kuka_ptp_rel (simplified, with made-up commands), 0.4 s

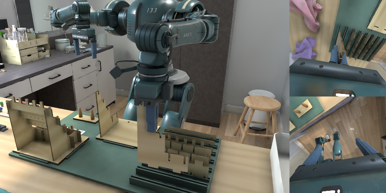R joints 87 59 -72 138 -79 101 -100, 298 -198 241, 1 0 -100, 0 -100 0, 110. L joints 92 36 -91 36 91 -91 -73, 614 421 200, 1 0 -100, -95 -30 -1, 4. Torso joints 413. Base. Camera 1035 727 487, -73 -57 -38, -61 79 -1

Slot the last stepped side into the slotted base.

R: PTP_REL {A1 -0.06, A2 0.03, A3 -0.03, A4 -0.01, A5 -0.08, A6 -0.04, A7 -0.06}
L: PTP_REL {A1 0.85, A2 7.72, A3 1.34, A4 19.07, A5 -0.49, A6 -1.55, A7 26.03}
L: GRIP(0.2)
